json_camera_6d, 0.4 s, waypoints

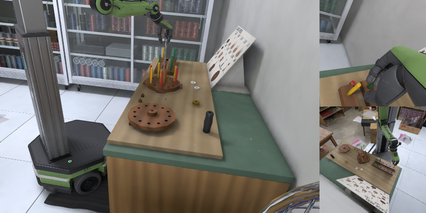R 25 -401 1338, -4 87 50, 81 -27 53, 16, tips 15 31 124, 23 62 125, 6 63 125, -10 40 66. Base. Camera 1169, 7 -88 -48
{"arm": {"position": [0.025, -0.401, 1.338], "rotation": [-0.592, -0.419, 0.689, 0.805, -0.267, 0.529], "gripper": 0.016, "thumb": [0.015, 0.031, 0.124], "index": [0.023, 0.062, 0.125], "middle": [0.006, 0.063, 0.125], "ring": [-0.010, 0.040, 0.066]}, "base": [0.000, 0.000, 0.000]}

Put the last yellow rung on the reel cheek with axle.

{"arm": {"position": [0.028, -0.384, 1.365], "rotation": [-0.613, -0.416, 0.672, 0.790, -0.285, 0.544], "gripper": 0.017, "thumb": [0.015, 0.031, 0.124], "index": [0.023, 0.062, 0.125], "middle": [0.006, 0.063, 0.125], "ring": [-0.010, 0.040, 0.065]}, "base": [0.000, 0.000, 0.000]}
